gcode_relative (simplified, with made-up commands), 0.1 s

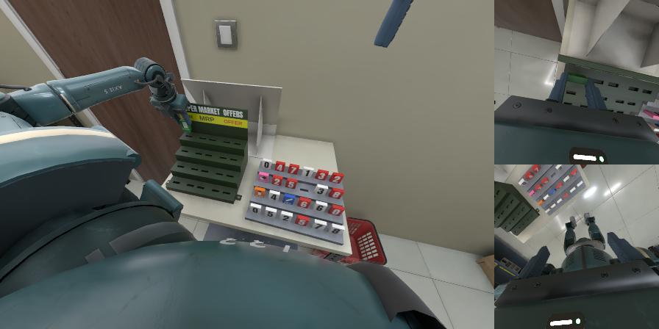R 288 -3 539, 0 0 -100, 0 -100 0, 110. L 395 584 201, 31 13 -94, 39 -92 0, 35. Base. Head 37 47. Camera 93 48 559, 55 41 -73, 60 -80 0

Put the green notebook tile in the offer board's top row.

T2 G91 G1 X0.0 Y0.0 Z-2.0 A0.0 B0.0 C0.0 S0.0
